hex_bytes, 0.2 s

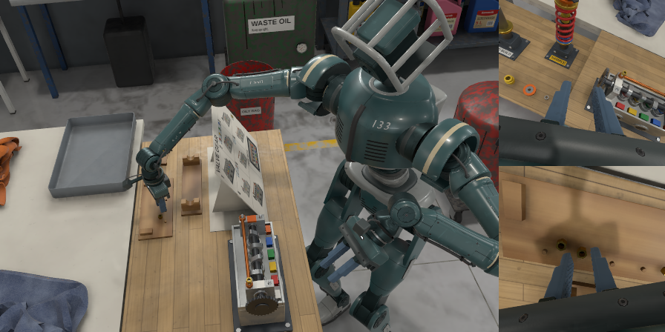R -358 1220 1123, 1 100 1, -51 0 86, 25. L 130 924 641, -73 64 -25, -33 0 94, 29. Base. Camera 1257, -4 68 73, 100 5 0

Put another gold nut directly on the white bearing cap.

7FE8028A280280780DCF1800800800800800800BB5800800800
